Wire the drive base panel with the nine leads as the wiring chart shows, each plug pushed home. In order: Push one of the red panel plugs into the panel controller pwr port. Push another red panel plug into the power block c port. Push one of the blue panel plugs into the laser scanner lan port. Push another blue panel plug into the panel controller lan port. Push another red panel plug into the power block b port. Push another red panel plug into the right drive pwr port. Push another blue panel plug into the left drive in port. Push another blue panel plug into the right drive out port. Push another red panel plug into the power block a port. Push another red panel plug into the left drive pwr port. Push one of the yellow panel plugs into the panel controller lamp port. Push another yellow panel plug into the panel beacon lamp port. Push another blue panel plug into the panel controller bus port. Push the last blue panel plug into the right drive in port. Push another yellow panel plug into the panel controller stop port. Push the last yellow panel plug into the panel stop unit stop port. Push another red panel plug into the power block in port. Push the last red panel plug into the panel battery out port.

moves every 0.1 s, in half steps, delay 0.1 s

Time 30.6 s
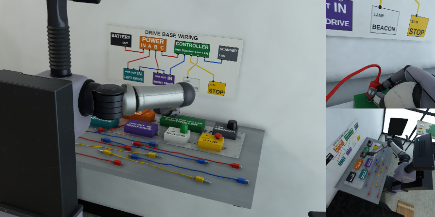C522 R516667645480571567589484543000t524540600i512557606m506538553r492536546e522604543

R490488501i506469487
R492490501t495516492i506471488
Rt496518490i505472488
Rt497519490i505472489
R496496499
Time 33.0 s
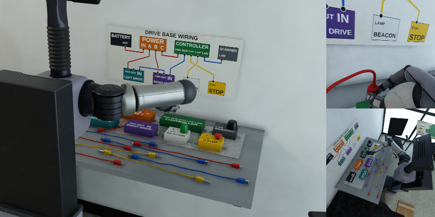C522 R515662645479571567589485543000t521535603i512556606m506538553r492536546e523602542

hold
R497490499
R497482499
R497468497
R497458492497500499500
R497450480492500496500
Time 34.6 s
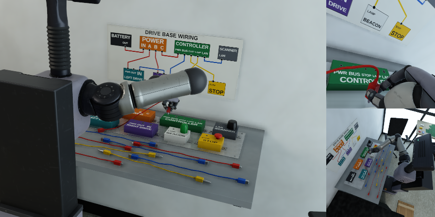C522 R513650611492597525586494550000t525539600i513555606m506538553r492536546e528585523

R495516364435502482500t495515492i504474489
R499528369435502482500i501472488e503500484
R504540372435504482500i503474489
R509552374437504482500i504477491
R513560379437506482500
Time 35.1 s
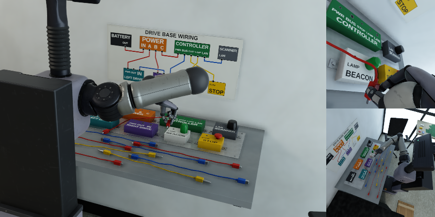C522 R513654583504598482587506550000t528540600i512553606m506538553r492536546e529583518

R515566385439506483500
R516568393444506484500t491516492i500475489
R514564406453506487500
R513560421463506490500t494520490
R508552449474504492500t494517492i499479492
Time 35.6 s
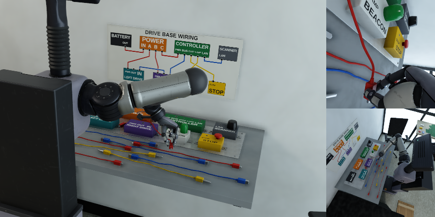C522 R517666559513582445589514543000t527536601i517554606m506538553r492536546e529586522

R502544470483502493500t492509497i499486495
R499536485t491506499i500489497
R499528492t490505499i501490497
R499520496
R499514498t495506498i501491498
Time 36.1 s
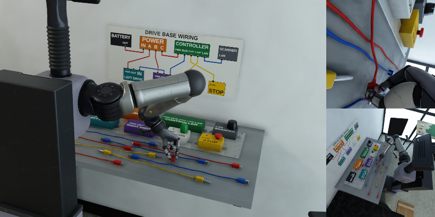C522 R518675552516574435591515539000t524536602i512555606m506538553r492536546e528589528

Rt501503499i501496499
Rt503500500i500499500
Rt503499499i500501499
Rt502498499i500502499
Rt501496500i500504500
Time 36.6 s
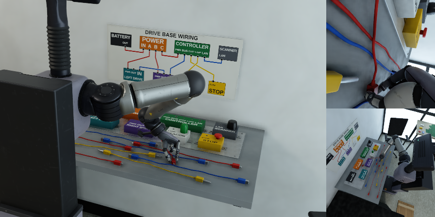C522 R518677552516574435591515539001t525534602i512557606m506538553r492536546e527590529

Rt494488502i500506500m500499504r500499504
Rt491488503i500502500m500500505r500497505
Rt490490502i500499499m500500505r500498506
Rt493495501m500500505r500499505
R498498501t496497500m500500502r500500504
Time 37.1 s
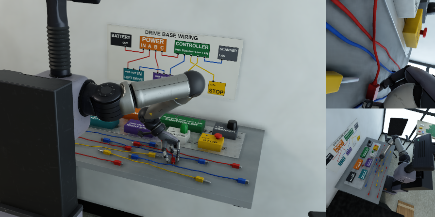C522 R518677552516574435591515539014t517522604i512561606m506537557r492534551e527590529

R498492501m500500502e505502490
R498484501m500500502
R496466501t499499500
R496450506
R494432513t499500500m500500501
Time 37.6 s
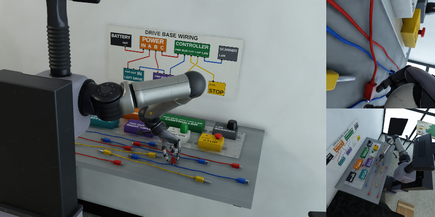C522 R518674552516574435591515539016t513520604i512560605m506537561r492534555e528589526

R494422519
R493428522e491454493
R494442519e489458500
R496462512
hold
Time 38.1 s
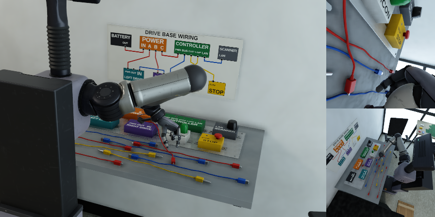C522 R517662555516575435591515540016t513520604i512560605m506537562r492534555e527583524

hold
hold
hold
R500508500500506500500t500502500i500497500
R502520499501514497500t500507499i501494499
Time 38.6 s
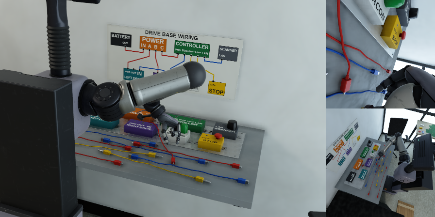C522 R517660556516574435591515539016t513520604i512560605m506537562r492534555e527581524

R506540498504526494500t500502500i500498500
R508556497506536492500t500507499i501493499
R509566497505540490500t500498501i500501501
R509568497505540490500t500498500
R508560497504532492500
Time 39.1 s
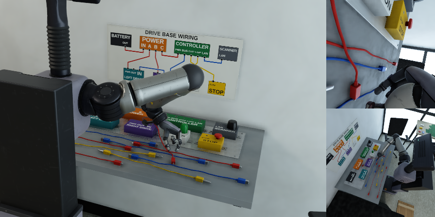C522 R518669555506575435597511521008t513524604i513554605m506537562r492534555e526584529

R505550496504522494500t500498500
R503536497
R501524497
hold
R498504501500500500500
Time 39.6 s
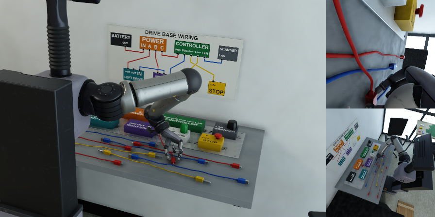C522 R519678555500577436599507509012t512521604i513556606m506537562r492534555e525589535

hold
Rt500505500i500495500
Ri500494500
Rt500505500i500494500
Rt500505500i501493500
Rt500501500i500497499
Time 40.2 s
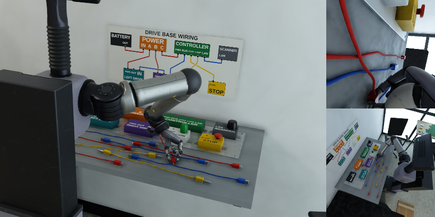C522 R519678555500577436599508509006t513525605i513552606m506537562r492534555e525590535

Rt501510497i502489496m500500499r500500499
Rt502519492i503481491m500500497r500500497
Rt503526489i505476488
Rm500500497
Rm500500497r500500498
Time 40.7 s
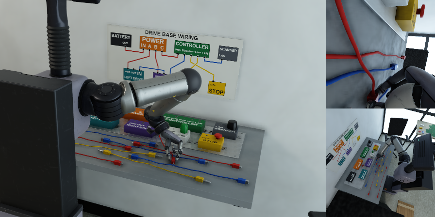C522 R519678555500577436599508509003t513527604i513549605m506537559r492534552e525590535

Rr500500498
Rm500500497r500500498
hold
Rm500500498r500500498
Rm500500498
hold
R497494499m500501498r500501498
R497486499
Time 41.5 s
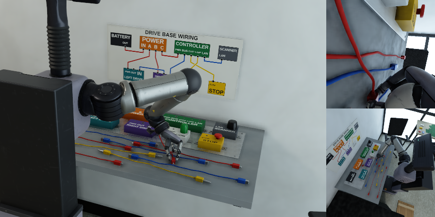C522 R519678555500577436599508509003t513527604i513549605m506537554r492534549e525590535

R497472499
R498456501500498500500
R499440504500496500500r500501500
R498424507500492500500
R498410511500486500500e491438475
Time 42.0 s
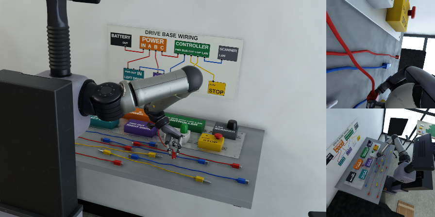C522 R519671556501577436599508510003t513527604i513549605m506538553r492535547e526587532

R497398516500480500500e480420479
R496390520500476500500e475414477
R497388522499474498500e470414474
R496396520497476499500e475428471
R498408520497478499500e479444471
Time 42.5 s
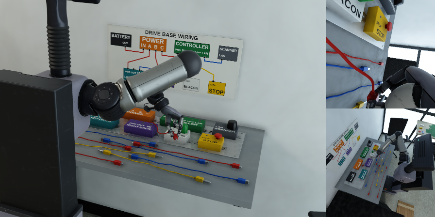C522 R520651559510577437597507524003t513527604i513549605m506538553r492536547e523573527

R498430513498482501500
R500450511500488500500
R498470505
hold
hold
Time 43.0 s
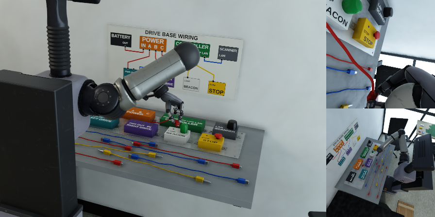C522 R520639562516577438594508534003t513527604i513549605m506538553r492536547e520565522

hold
R498498501
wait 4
R499498503
hold
R499500503500498500500
R498500501
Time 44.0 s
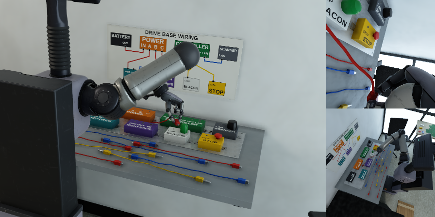C522 R520639562516577438594508534003t513527604i513549605m506538553r492536547e520565522

hold
hold
Rt504525489
B497500500
B487500500
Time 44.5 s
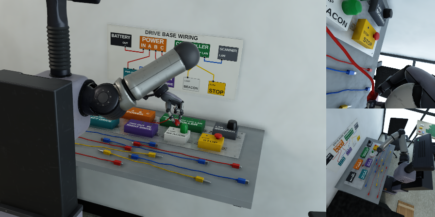C522 R520639562516577438594508534003t513527604i513549605m506538553r492536547e520565522

B474500500
B462500499
B451500499
B444500499
B439500499
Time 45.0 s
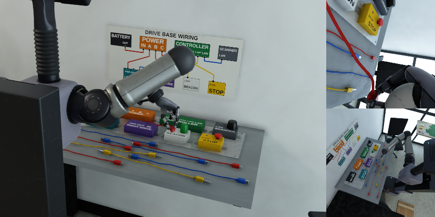C522 R514639544516577438594508534003t513528604i513549605m506538553r492536547e515565506

B438500499
B440500499
B446501499
B454501499
B464500500
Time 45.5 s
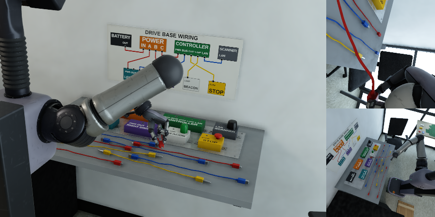C522 R503639513516577438594508534003t513528604i513549605m506538553r492536547e504565476

B477500500
B490500500
hold
hold
hold
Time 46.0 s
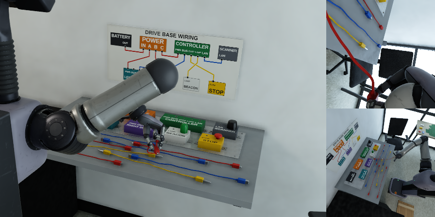C522 R501639505516577438594508534003t513528604i513549605m506538553r492536547e500565465

hold
hold
hold
hold
B501497500
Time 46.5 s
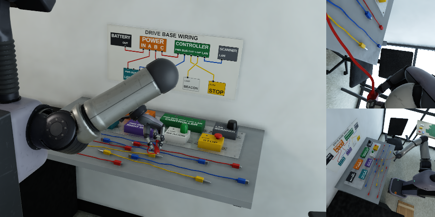C522 R501639505516577438594508534003t513528604i513549605m506538553r492536547e501565465

B504488500
B509475500
B514463499
B518453499
B521447499
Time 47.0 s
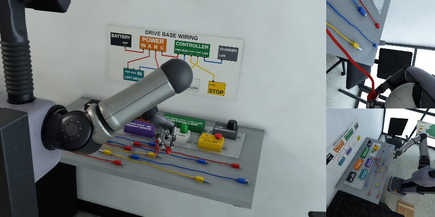C522 R514639505516577438594507534003t513528604i513549605m506538553r492536547e511565465

B521445499
B520448499
B517454499
B514463500
B510474500
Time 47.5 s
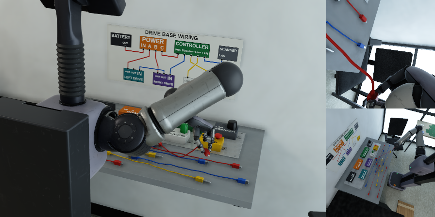C522 R545639506515577438594508533003t513528604i513549605m506538553r492536547e541565466

B505488500
B507496500
B517497500
B532493500
B545489501
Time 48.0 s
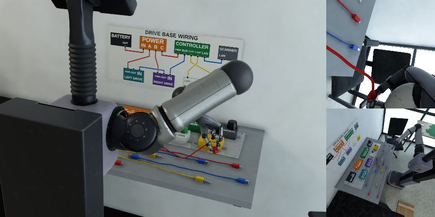C522 R550638509516577438594507534003t513528604i513549605m506538553r492536547e550564469

B553487501
B556487501
B553487501
B547488501
B537491500
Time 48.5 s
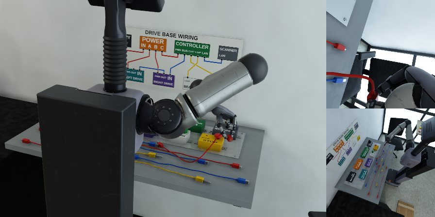C522 R568639536516577438594508534003t513528604i513549605m506538553r492536547e566565493

B523495500
B509498500
hold
hold
hold
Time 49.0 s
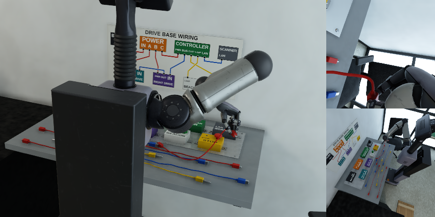C522 R572639542516577438594508534003t513528604i513549605m506538553r492536547e572565503

hold
hold
hold
hold
hold
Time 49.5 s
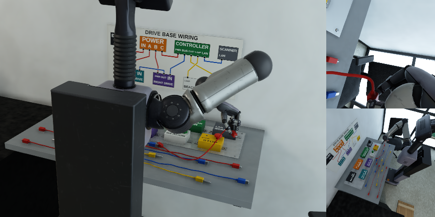C522 R572639543516577438594508534003t513528604i513549605m506538553r492536547e572565503

hold
R496492501
R495484504
R489474510503500501500
R481466519507500502500
R465462540517498505500
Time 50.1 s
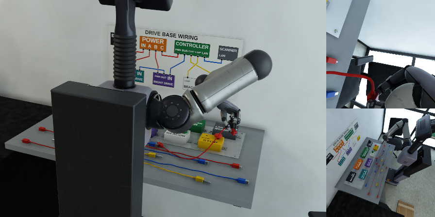C522 R571637544516577439594508534003t513528604i513549605m506538553r492536547e571564502

R449462559526498508500
R428468585538498512500
R413476603548498515500
R401484616555496519500
R395488622560496519500
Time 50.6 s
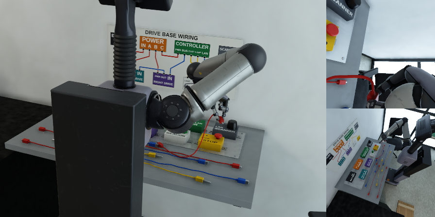C522 R557631561510592461593506537003t513528604i513549605m506538553r492536547e566559508

R390492626563496522500
R389492629563498522500
R389494629564498524500
R389496629564498524500
R393498629564498524500
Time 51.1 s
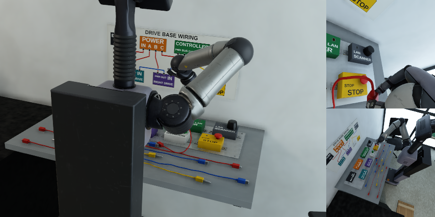C522 R538630585498600498591503540003t513528604i513549605m506538553r492536547e560558518

R399502634564496526500e465522568
R413508637564496526500e467534569
R429516642564498526500e472546570
R452528646563498527500
R469542647558498526500
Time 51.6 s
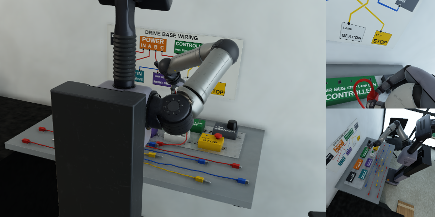C522 R520631613481590539591500542003t513528604i513549605m506538553r492536547e553563531

R484562639550498522500
R492584626540498518500
R496602603529498511500
R498612584519498506500
R500606559
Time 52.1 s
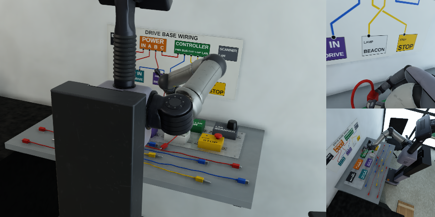C522 R516647641469571563590500543003t513528604i513549605m506538553r492536547e545583548

R500592542
R501566527
R499544515
hold
R499510503
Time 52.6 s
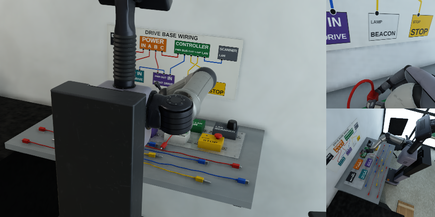C522 R516660648469570564590500544003t513528604i513549605m506538553r492536547e541594552

hold
hold
hold
Rt502525489
hold
R499498496
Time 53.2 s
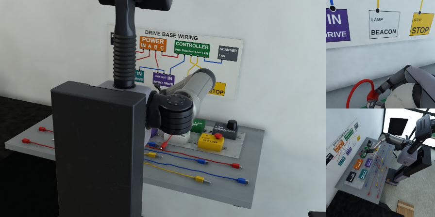C522 R517661648469570565590500544003t513528604i513549605m506538553r492536547e540594552

hold
hold
R499496498
hold
hold
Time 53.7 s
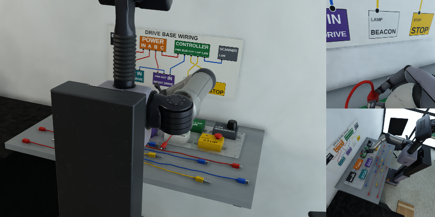C522 R517661648469570565590499544003t512528604i513549605m506538553r492536547e541594552

hold
R497504497503500503500
R497510497506500504500
R497516497
R497516499
R497516499
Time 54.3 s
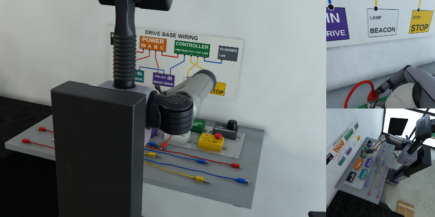C522 R517662647468568566590500544003t512528604i513549605m506538553r492536547e541595552

R497514499
hold
R499506498t505525489i504477489
hold
hold
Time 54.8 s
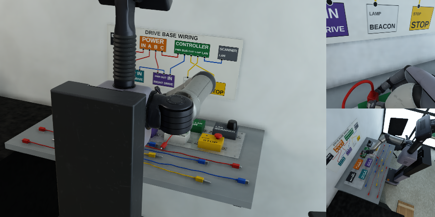C522 R517664647468568566590500544003t512528604i514549605m506538553r492536547e541597553

hold
R497506499t505527487i504474487
R497512497t505529486i504473485
R495518498i505472485
R492522496
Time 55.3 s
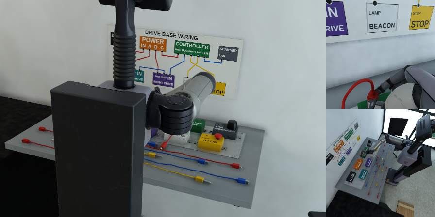C522 R517665647468567567590500543003t513528604i514549605m506538553r492536547e541598553

R492524496
R490528497
R489532498
R488534496
R489528498
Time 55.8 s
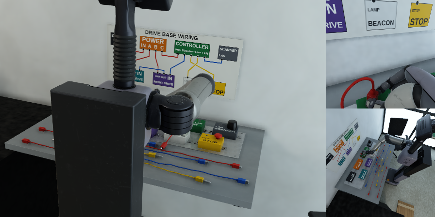C522 R517667647468567567590499543002t515528604i513549605m506538553r492536547e540599553

hold
R491516499t500527487i506470484
R494510500
R494508500
hold
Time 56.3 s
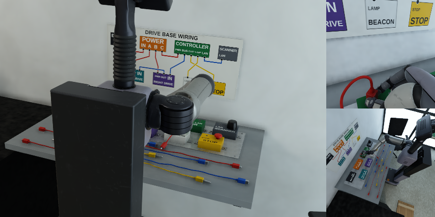C522 R516667647468567567590499543002t517529604i514550606m506538553r492536547e540600553

hold
hold
R496500501
R498492501t500521491i504477489
R498490501t500507498i501492498
R498492501t501499500i500501500
